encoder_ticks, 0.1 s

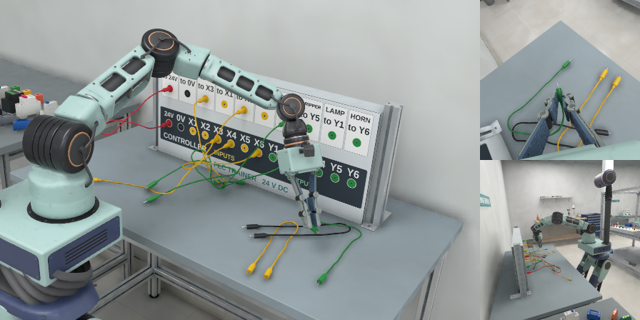R joints -8 67 -66 87 36 53 65, 447 -402 94, -25 -42 -87, -87 50 0, 11. Torso joints 348. Base. Camera -715 -863 796, 79 46 -41, 52 -85 6
1959,2813,1300,3034,2455,2656,2785,11,348,0,0,2048

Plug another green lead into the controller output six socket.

1946,2776,1322,3075,2447,2583,2690,0,348,0,0,2048
